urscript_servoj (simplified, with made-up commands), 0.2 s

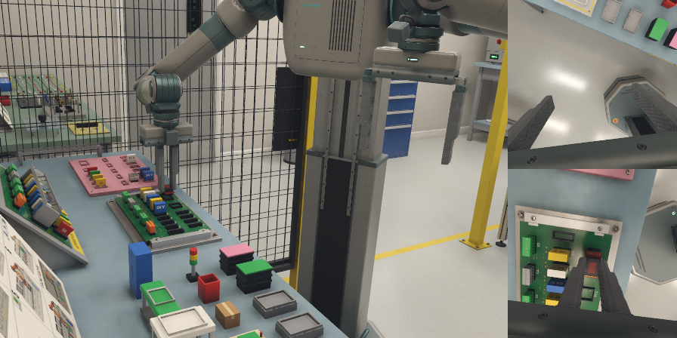R joints 19 48 -39 124 50 -102 172, 422 -297 59, 0 0 -100, -87 50 0, 21. L joints 77 58 -71 114 -93 100 -125, 542 334 298, 0 0 -100, 0 -100 0, 128. Torso joints 885. Base. Camera 1381 531 514, -82 -48 -30, -52 86 4
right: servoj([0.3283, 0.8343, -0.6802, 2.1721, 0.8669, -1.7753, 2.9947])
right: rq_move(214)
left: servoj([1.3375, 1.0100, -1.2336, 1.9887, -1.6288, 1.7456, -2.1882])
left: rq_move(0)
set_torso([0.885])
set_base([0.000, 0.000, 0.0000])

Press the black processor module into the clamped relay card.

right: servoj([0.3184, 0.8324, -0.6836, 2.1559, 0.8541, -1.7582, 2.9871])
right: rq_move(255)
set_base([0.000, 0.000, -0.0002])
